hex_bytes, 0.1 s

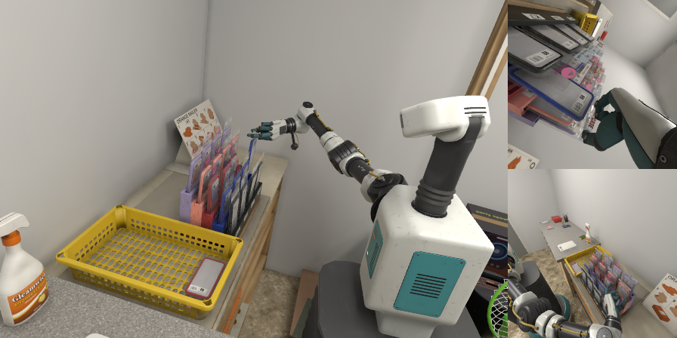R 65 501 1315, -98 15 16, -16 0 -99, 38, tips 14 22 124, 21 42 64, 3 108 125, -10 38 59, -21 38 54. Base. Camera 1650, 6 45 89, 99 -13 0

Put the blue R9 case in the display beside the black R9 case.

818805805800800800C1F800800800800800800800800800800800800800800800800800800
